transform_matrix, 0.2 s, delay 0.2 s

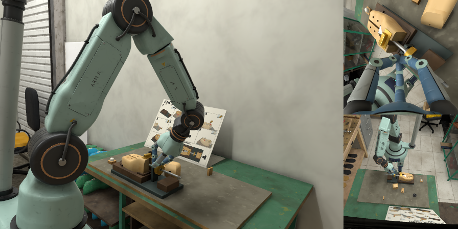R 350 34 111, -1 58 -81, 1 -81 -58, 0, tips 0 -9 146, 2 3 144, -10 2 146. Base. Camera -269 -555 465, 75 64 -20, 66 -75 5
matrix: 1.000 0.009 -0.014 0.350 0.016 -0.814 0.580 0.034 -0.006 -0.580 -0.814 0.111; gripper: 0.000; thumb: 0.000 -0.009 0.146; index: 0.002 0.003 0.144; middle: -0.010 0.002 0.146
base: 0.000 0.000 0.000

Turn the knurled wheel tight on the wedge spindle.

matrix: 1.000 0.009 -0.011 0.383 0.014 -0.815 0.579 0.035 -0.003 -0.580 -0.815 0.109; thumb: 0.000 -0.007 0.145; index: 0.002 0.001 0.144; middle: -0.004 0.002 0.144
